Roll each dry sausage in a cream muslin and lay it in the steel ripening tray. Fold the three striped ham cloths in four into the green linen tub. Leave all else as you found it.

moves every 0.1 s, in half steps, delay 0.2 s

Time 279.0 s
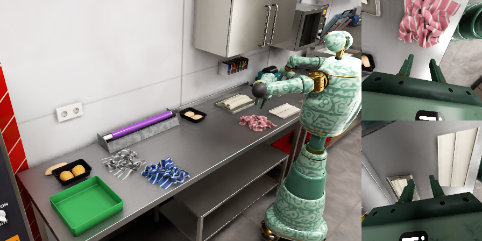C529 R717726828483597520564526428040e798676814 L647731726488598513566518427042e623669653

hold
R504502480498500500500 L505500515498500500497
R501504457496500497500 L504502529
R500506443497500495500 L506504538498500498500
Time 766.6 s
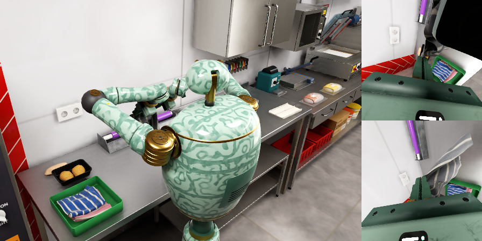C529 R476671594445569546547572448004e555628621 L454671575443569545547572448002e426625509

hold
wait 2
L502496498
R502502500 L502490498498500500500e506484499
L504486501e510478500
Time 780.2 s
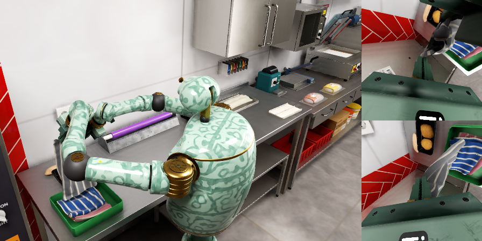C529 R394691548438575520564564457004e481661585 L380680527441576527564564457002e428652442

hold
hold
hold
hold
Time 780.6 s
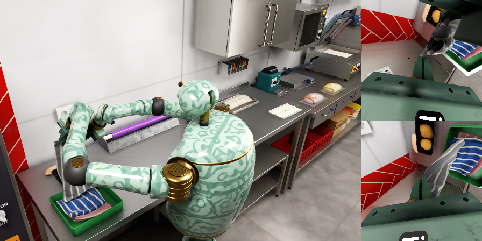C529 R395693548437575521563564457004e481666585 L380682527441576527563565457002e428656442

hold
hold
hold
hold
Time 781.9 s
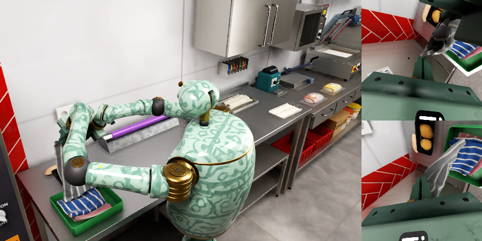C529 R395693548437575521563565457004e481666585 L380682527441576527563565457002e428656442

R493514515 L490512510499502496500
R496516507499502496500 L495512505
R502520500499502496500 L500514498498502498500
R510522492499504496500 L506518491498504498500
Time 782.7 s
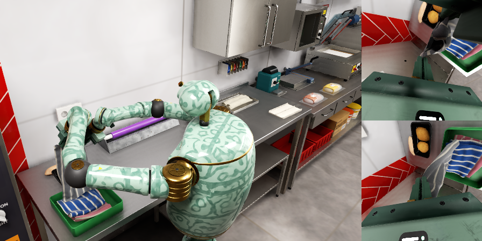C529 R394698549440578521565562455004e480668584 L379687527445579528565561454002e427658443

R523510478497506495500 L521508478496504497500
R523510478497506495500 L519508475497504495500
R523512478497506493500 L519510475497504495500
R523514478497506493500 L519512475497504495500
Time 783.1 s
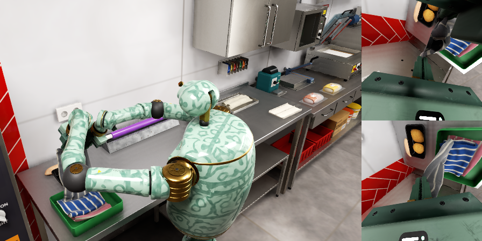C529 R399701544443580521565559451004e480669583 L383690523448581528564559451002e427659439

R521516478497504493500 L519514477497504495500
R521518480497504493500 L519516477495504495500
R521522480497506493500 L519518479495504493500
R520524482497506493500 L519520479495504493500
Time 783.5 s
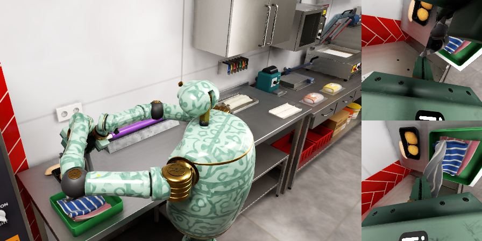C529 R403703539447582521565556448004e479669581 L387693519451583528565556448002e428660434

R520524482495504493500 L519522479495504495500
R520522482495504493500 L519522479495504495500
R520522482495504493500 L517520479495504495500
R518522483497504495500 L517520479495502495500
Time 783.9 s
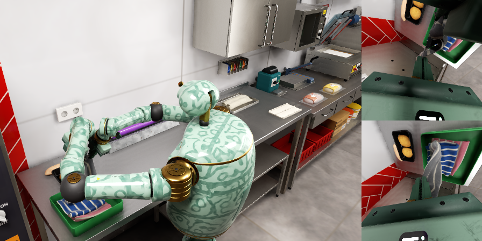C529 R406708535451585520566551445004e479671580 L390697515455585526565551444002e428662430

R518522483497504495500 L517520479497502495500
R517522485497502493500 L516520481497502495500
R517522485497502493500 L516520483495502495500
R515520487497502495500 L515518485495502495500
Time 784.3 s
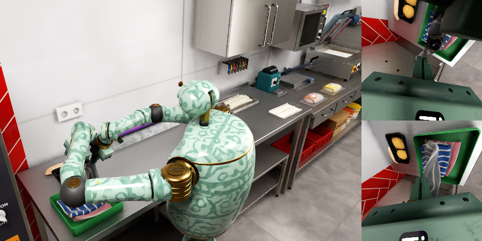C529 R409712532453586519566548442004e479672578 L393701511458587525566548442002e429663427

R515520489497504495500 L513518484497502495500
R513520488497504495500 L513518484497502495500
R513520488497502495500 L513518484
R513518488497502495500 L511516486496500497500
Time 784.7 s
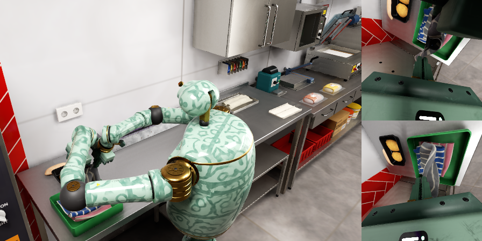C529 R412716529456588517566545440004e479674577 L396705508461589523566545440002e429665424

R512516490499502496500 L511514488496500497500
R510514492499502496500 L510512490496502497500
R507510497
L503502496498500498500
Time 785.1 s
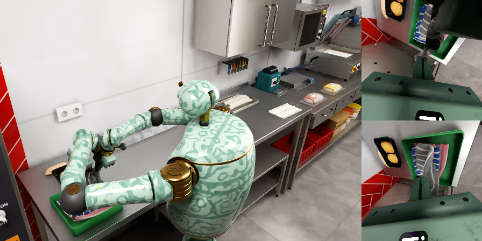C529 R414719526458590515567542438004e479676576 L398709506463590522567542438002e430666422

hold
hold
hold
R502500500
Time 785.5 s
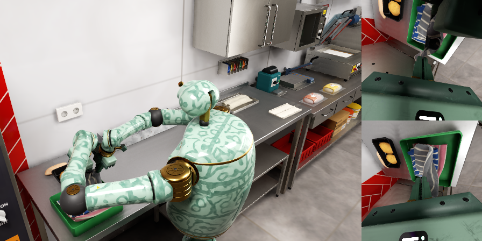C529 R415720526459590515567541438004e479676576 L399710505465591521567540438002e430666422

hold
R502502500 L503500496
R505506497498502498500 L508506493498500500500
R510512492 L512510490496502497500
R513516488497502495500 L513514486
R515516489497502495500 L513516484497502495500
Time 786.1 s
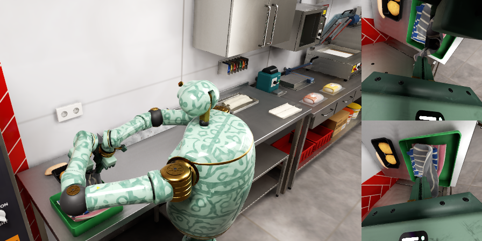C529 R415721525460590514567540437004e479677576 L400711504465591521567540437002e430667421

R515518487497502495500 L513516484497502495500
R515518487497504495500 L515516485495502495500
R515520487497504495500 L515518485
R517520487497502495500 L515520485495502495500
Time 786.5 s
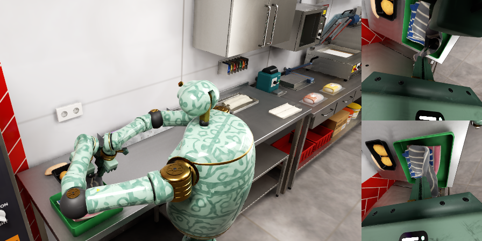C529 R418724522462592513567537436004e479678575 L402714502468593519567537436002e431668419

R518522483495502495500 L513520484495504495500
R518524483495504495500 L513522484495504495500
R518528481495504495500 L515526485495502495500
R520528482497504493500 L515528485495502495500
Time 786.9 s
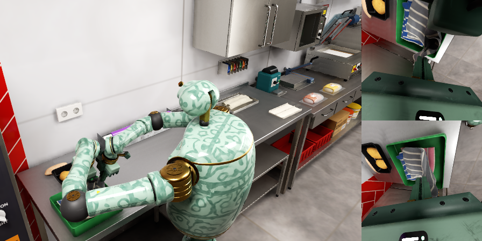C529 R421728519465593510567533433004e479681574 L405718499471594517567533433002e431669418

R520528482495504493500 L513526484495504495500
R517526485495504495500 L513524488495504495500
R512518492497504495500 L508516493495504495500
R504510499 L500508502
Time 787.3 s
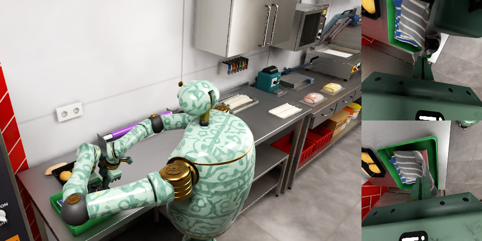C529 R424734516469595508566528431004e479684573 L407724496474595514566528431002e432671416

R496506507498502498500 L491502512
R488504516 L483502521500502500500
R483502523500502500500 L475500530
R480500526500502500500 L471500533500502500500
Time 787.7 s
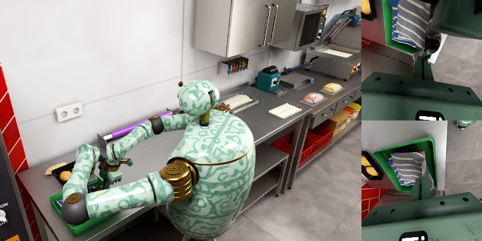C529 R425736516470595507566526429004e479685572 L406726497476596513566526429002e432672418

R481502525 L473498533
R483502523500502498500 L475500530
R485504521 L476502528
R485506521 L476506526
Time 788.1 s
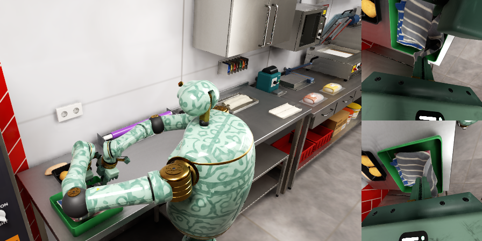C529 R421736520470595507565526429004e480685574 L401726503477596513565525428002e430672425

R483510521 L478510526
R483510521 L478512526
R483512521 L478514526
R485512521 L479516524
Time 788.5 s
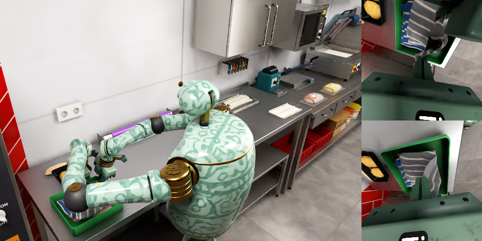C529 R417738525471595507565525428004e480686575 L396728509477596513565526428002e428673431

R486512519 L481516525
R488512518 L481516525
R488514518 L481518523
R488514518 L483520523
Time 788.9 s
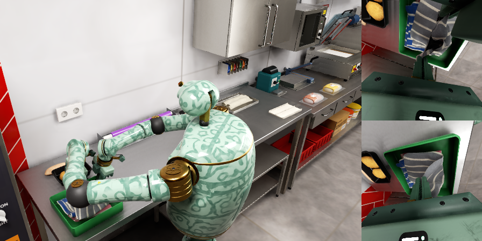C529 R413740529471595507565525428004e481687576 L391732515477596513565526428002e428675438

R487514516 L483520521
R487516516 L483522521
R489516514 L484522519
R491516514 L484522519
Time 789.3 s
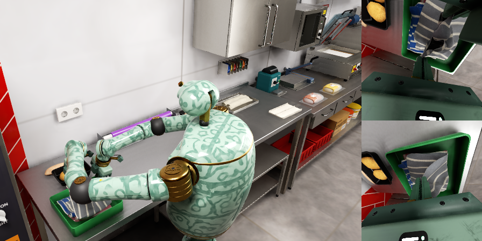C529 R410744533471595507565525428004e481689575 L387736519477596513565525428002e428677445

R491516514 L486522518
R491516514 L486524518
R491516512 L486524518
R489516512 L487522516
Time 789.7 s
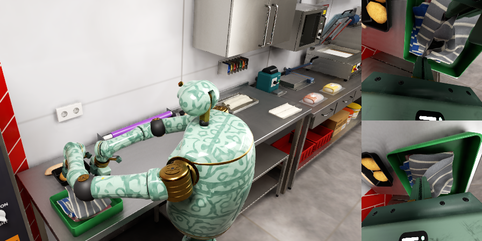C529 R408747536471595507565525428004e482690575 L384742523477596513565525428002e429680451

R489516512 L488522516
R491516512 L489524514
R494516511 L489524512
R494514509 L489522512
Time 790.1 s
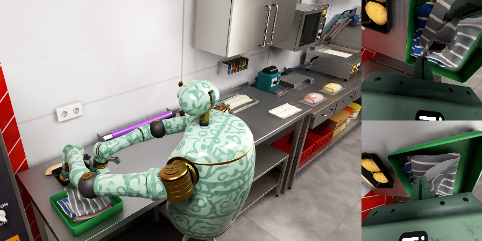C529 R406751539471595508565525428004e482691574 L381747527477596513565525428002e431683457

R494514507500500502500 L492522511
R494514507 L494524509
R494516507 L494522509
R495516505 L494522507
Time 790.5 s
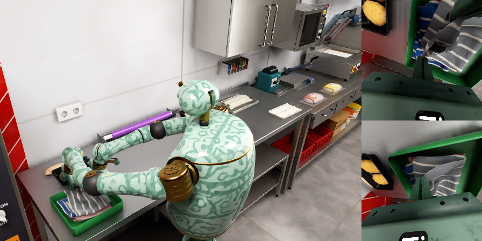C529 R404754541471595507565526428004e482693573 L379752529477596513565525428002e433685463

R497516504 L495522505
R497516504 L497520504
R497514504 L497518504
R497512504 L499516504
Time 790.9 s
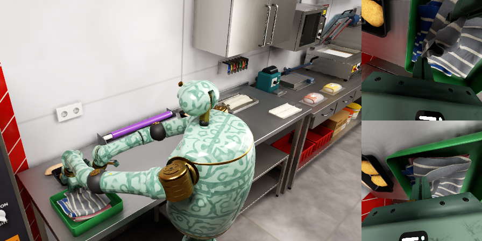C529 R403757542471595507565526428004e482694572 L378756530477596513565525428002e435687468

R500506502 L500510502
hold
hold
hold
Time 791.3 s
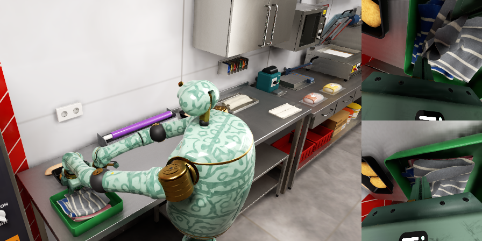C529 R403760542471595507565525428004e482695570 L377760531476596513565526428002e437689471

hold
hold
L502498500
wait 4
L498500500500500500510
L496502499500500500526
L494502501
L494498501500500500512
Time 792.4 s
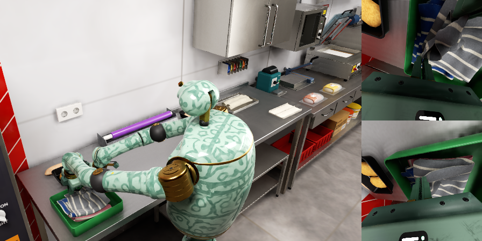C529 R403760542470595507565526428004e482695570 L377760531476596513565526428020e437689471

L496492501
L498488500
L498478498
L499468496
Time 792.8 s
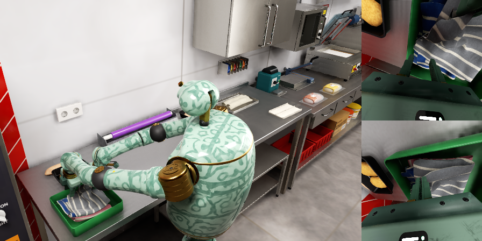C529 R403760542471595507565526428004e482695570 L376759531477596513565525428041e438688474

L504460493
L508460489
L511462488
L511468488
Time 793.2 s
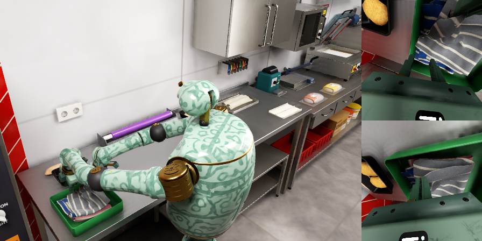C529 R403760542471595507565526428004e482695570 L376753530476596513565526428041e435686470

L508480493
hold
hold
L502500500
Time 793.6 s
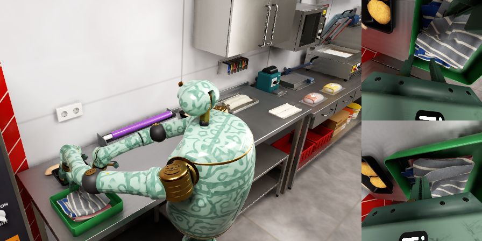C529 R403760542470595507565526428004e482695570 L377747528476596513565526428041e432683463

hold
hold
R503502507
R503504513
R503504515
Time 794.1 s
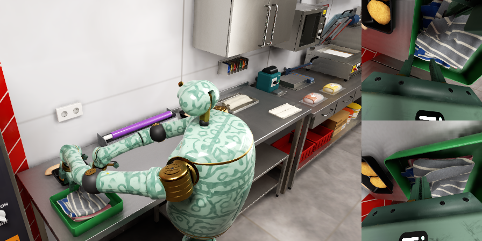C529 R403760542471595507565526428004e482695570 L378748529476596513565526428041e432683463

R503502515500500500510
R504500511
R502498509500500500518
R500498508
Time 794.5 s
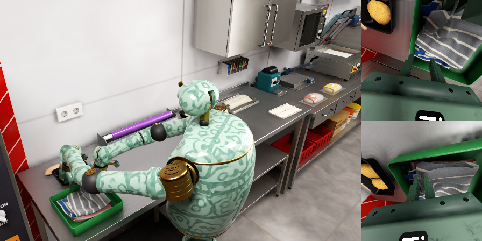C529 R403761545470595507565526428014e483695572 L377748529476596513565526428041e432683463

R498496510500500500518
R498492510
R498486510500500500505 L500498498500502500505
R500474508 L503490496
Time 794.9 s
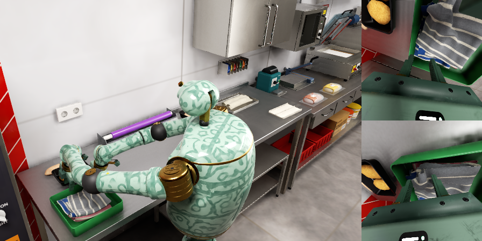C529 R403761547471595507565526428050e483695574 L377748529476596513565526428041e432683463

R503460505500500500505 L508482493500500500505
R507450497 L513474488
R510446492500500500505 L516468483500500500509
R514442482 L519462477
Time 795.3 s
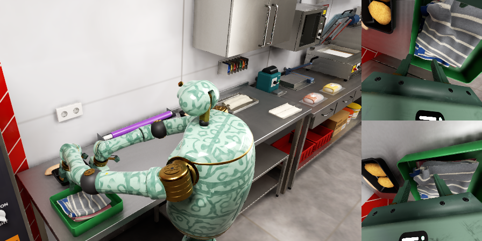C529 R403754549470595507565526428060e483693576 L378745528477596513564526428051e432682461

R515440477500500500505 L524458474500500500510
R518442473 L526458473
R520440472 L526458473
R522444472 L524462474
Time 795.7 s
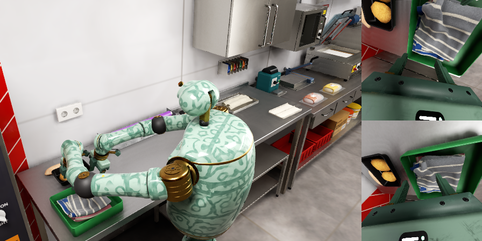C529 R405744546470595507565526428070e483689580 L382738524476596513564526428070e429678453

R520450474 L521468478
R514462481 L515476485
R511474486 L510484490
R508488493
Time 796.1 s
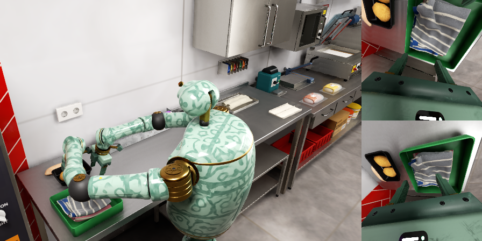C529 R410731539470595507565526428070e482684581 L387730518476596513564526428070e428674444

hold
hold
hold
R497508505500500498497
R494520511500500498494
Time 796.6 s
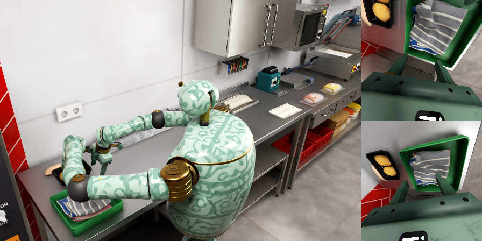C529 R411729538470595507565526428070e481682581 L387729518476596513564526428070e428673443

R491528514
R490530516500500500490
R492534519500502498500
R492534517500502498486
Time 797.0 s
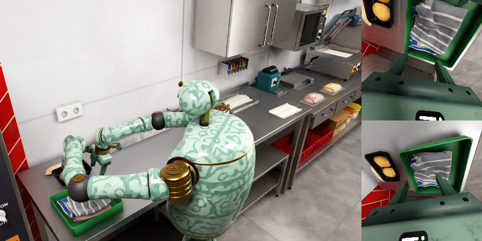C529 R409733540471595507565525428070e482684581 L387729517476596513564526428070e428673443

R492536517
R492538517502500498496
R492540517
R493538515500500498497
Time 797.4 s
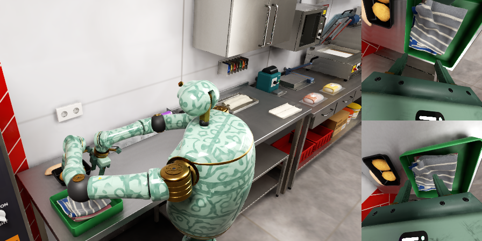C529 R408740544473596508565524428056e482687580 L387729517476596513564526428070e428673443

R493538513
R494536511
R494538509
R496536509500500500497
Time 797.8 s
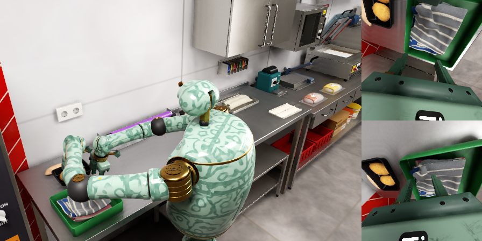C529 R406748547474596508565524428049e483691578 L387729517476596513564526428070e428673443

R496532507
R497528505
R497516504
hold
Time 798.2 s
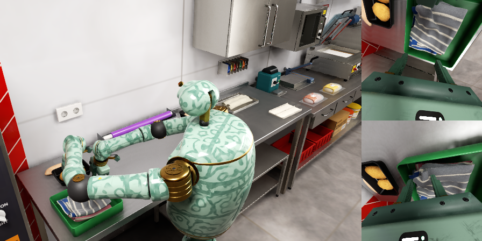C529 R405756549474596508565523428046e483694575 L387729517476596513564526428070e428673443

R502498500
hold
hold
hold
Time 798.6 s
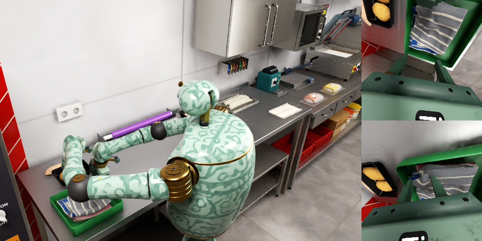C529 R404758549474596508565524428046e483695574 L387729517476596513564526428070e428673443

R500508498
R502518498502500502496
R502524498
R502522498500500502490
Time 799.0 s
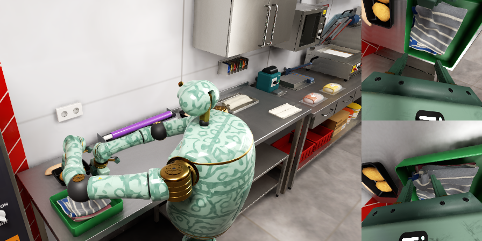C529 R404759549474596508565524428046e483695574 L387729517476596513564526428070e428673443

R503516496
R503510496500500500488
R502506498
R502502498
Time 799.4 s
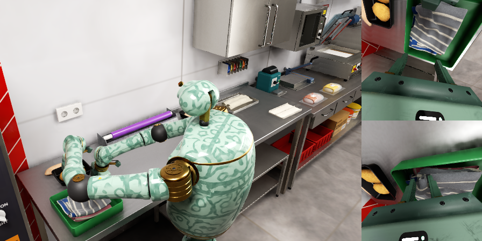C529 R405764549473596509565525428020e484697573 L387729518476596513564526428070e428673443

R502500498
R502500498500500500490
hold
R502498498500500500497
